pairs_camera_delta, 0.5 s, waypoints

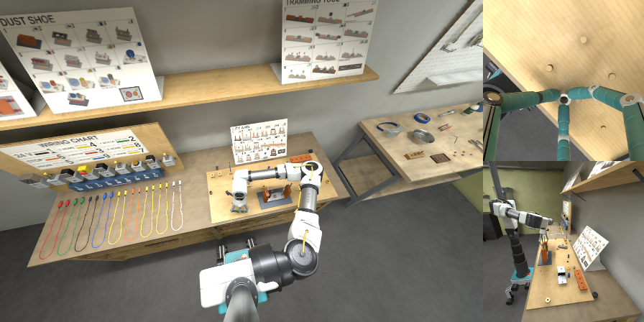R -10 321 1046, 0 62 78, 85 -41 32, 12, tips 0 -11 198, 11 6 198, -11 7 199. Base. Camera 1085, 0 -54 -84

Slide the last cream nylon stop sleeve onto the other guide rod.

position x=+63 y=-55 z=-80 rotation rx=+0.1 ry=+10.3 rz=+15.5 grip=-12 thumb thumb_x=+0 thumb_y=+10 thumb_z=-3 index index_x=-16 index_y=-8 index_z=-6 middle middle_x=+16 middle_y=-10 middle_z=-7 | base forward=+0 left=+0 turn_left=+0.0
